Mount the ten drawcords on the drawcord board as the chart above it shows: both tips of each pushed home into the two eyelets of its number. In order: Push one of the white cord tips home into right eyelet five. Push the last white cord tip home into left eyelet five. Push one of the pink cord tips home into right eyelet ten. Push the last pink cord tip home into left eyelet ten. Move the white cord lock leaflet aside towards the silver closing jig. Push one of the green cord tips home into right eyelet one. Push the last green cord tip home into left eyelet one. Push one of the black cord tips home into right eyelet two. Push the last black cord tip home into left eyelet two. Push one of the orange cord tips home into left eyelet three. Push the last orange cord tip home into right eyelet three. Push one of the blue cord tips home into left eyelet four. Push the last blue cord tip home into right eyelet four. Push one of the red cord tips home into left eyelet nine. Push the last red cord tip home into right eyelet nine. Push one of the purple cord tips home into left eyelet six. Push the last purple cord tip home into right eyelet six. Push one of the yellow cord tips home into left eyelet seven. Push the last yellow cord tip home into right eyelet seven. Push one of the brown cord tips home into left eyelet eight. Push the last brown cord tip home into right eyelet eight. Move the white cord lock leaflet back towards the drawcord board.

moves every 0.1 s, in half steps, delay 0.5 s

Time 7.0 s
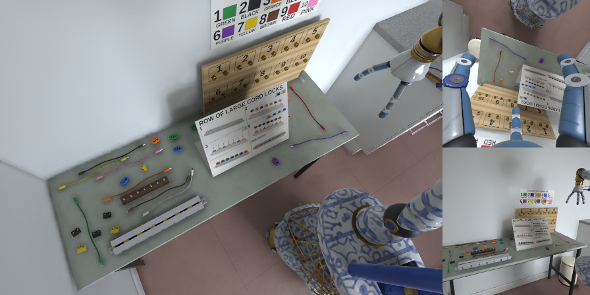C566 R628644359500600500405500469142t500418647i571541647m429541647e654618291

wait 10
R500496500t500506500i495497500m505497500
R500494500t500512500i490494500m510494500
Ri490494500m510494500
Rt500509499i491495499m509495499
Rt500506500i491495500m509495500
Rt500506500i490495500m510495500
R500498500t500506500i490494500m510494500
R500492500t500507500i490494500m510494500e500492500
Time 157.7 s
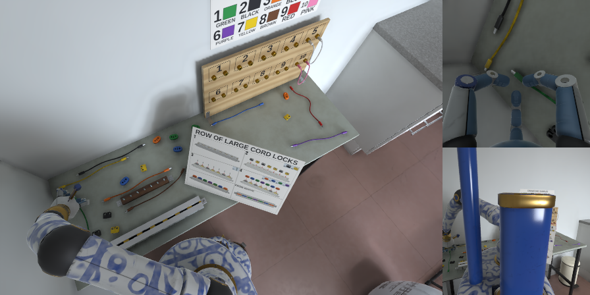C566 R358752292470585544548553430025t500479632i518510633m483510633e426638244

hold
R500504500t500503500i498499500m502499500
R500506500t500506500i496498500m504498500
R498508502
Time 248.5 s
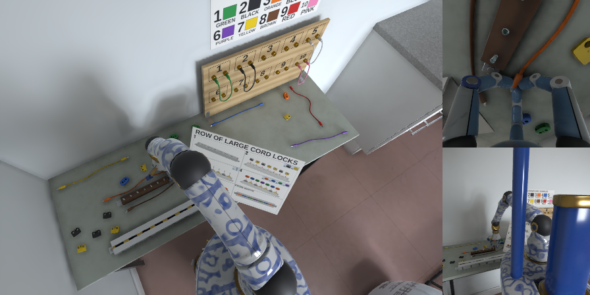C566 R449758331500600500451500587008t500486632i510507631m493506631e487635290

R500472500
R500470500
R500476500
Ri499497498m500497500
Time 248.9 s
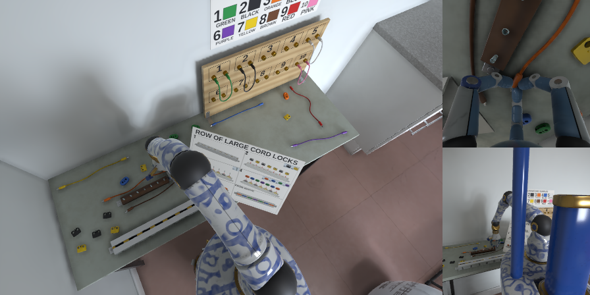C566 R449757331500600500451500587008t500485633i509507632m493506631e487635290

hold
hold
hold
R497490507500490498500
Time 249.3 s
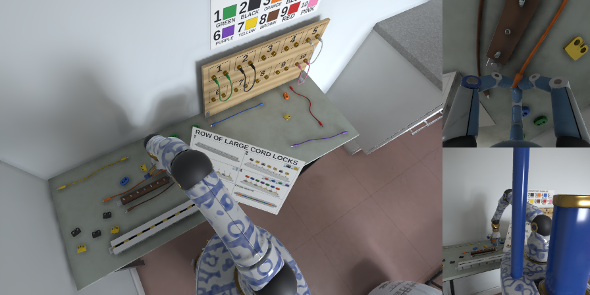C566 R449752331500600500451500587008t500485633i509507632m493506631e489631288

R494484517500480498500
R489488538500462500500
R485498553500448500500
R490516558500450500500
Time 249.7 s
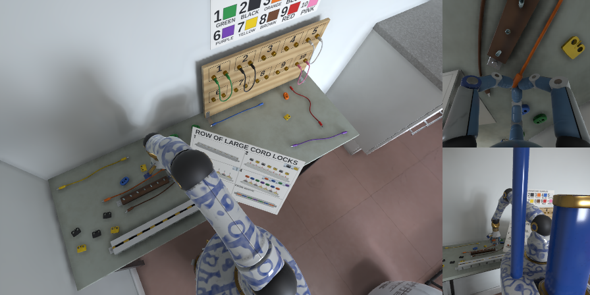C566 R449751331500600500451500587008t500485633i510507632m493506632e489631288

R500530553500462500500t500505497i498496497m501496498
R510534541500478502500i497496497m501495498
R514530528t500506496i497496496
R511520517t500505497i498496497
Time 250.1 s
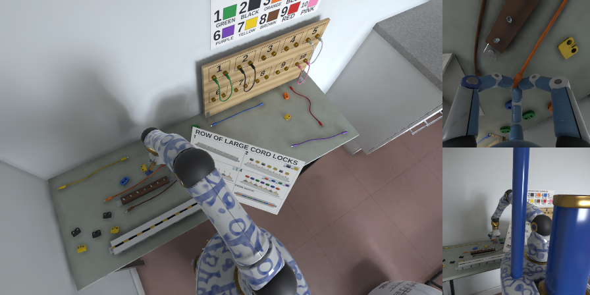C566 R447749338501600500431501572008t500485633i510507632m493506632e490635292

R505512507502500500500t500504498i499497498m500497499
hold
hold
R500498500t500504497
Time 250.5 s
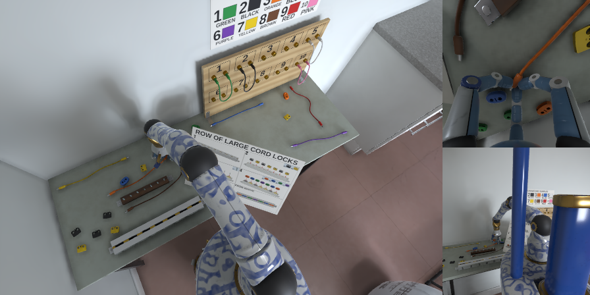C566 R448756347500600499419501558007t500485633i509507631m493505632e492646297

hold
Rt500504498
Rt500501500i500499500m500499500
Rt500499500i501500500m499500500
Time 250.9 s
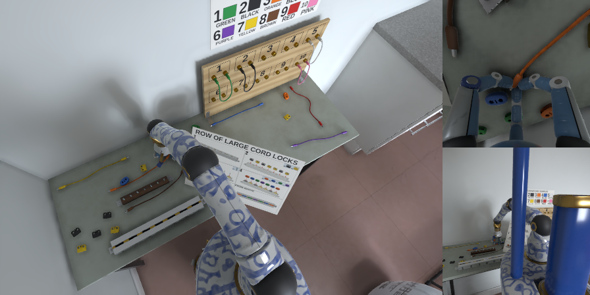C566 R448758347500600500419500558008t500485633i509507631m493505632e492647298

Rt500499500i501501500m499501500
Rt500498500i502501500m498501500
Rt500498500i503502500m497501500
Rt500495500i505503500m494503500
